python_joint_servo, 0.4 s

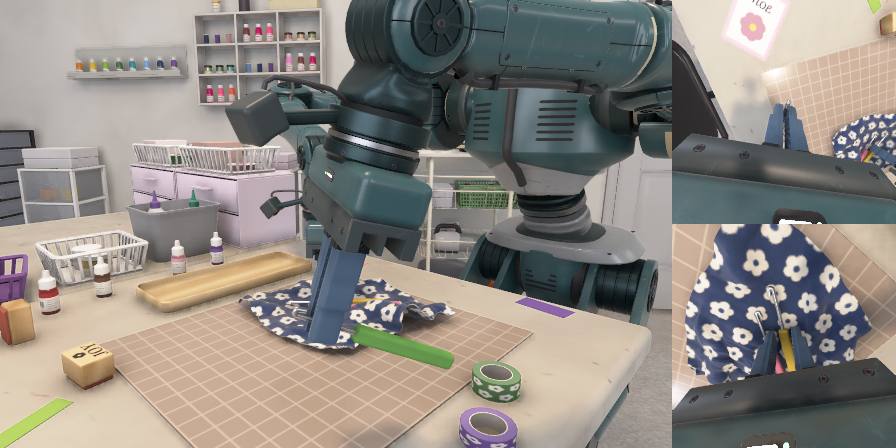R joints 91 33 -106 99 -91 74 -69, 456 -126 23, 0 0 -100, -71 -71 0, 21. L joints 94 7 -99 26 -72 77 -8, 685 128 133, 17 -20 -96, -44 -89 11, 5. Torso joints 274. Base. Camera 889 361 271, -67 -71 -21, -73 68 -1
right.servo_j([1.590, 0.575, -1.858, 1.723, -1.594, 1.294, -1.209])
right.gripper.move(0.021)
left.servo_j([1.639, 0.120, -1.735, 0.446, -1.256, 1.340, -0.144])
left.gripper.move(0.005)
torso.move(0.274)
base.move(0.000, 0.000, 0.000)

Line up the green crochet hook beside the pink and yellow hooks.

right.servo_j([1.586, 0.576, -1.861, 1.726, -1.599, 1.289, -1.207])
right.gripper.move(0.009)
left.servo_j([1.639, 0.117, -1.735, 0.440, -1.255, 1.341, -0.146])
left.gripper.move(0.000)
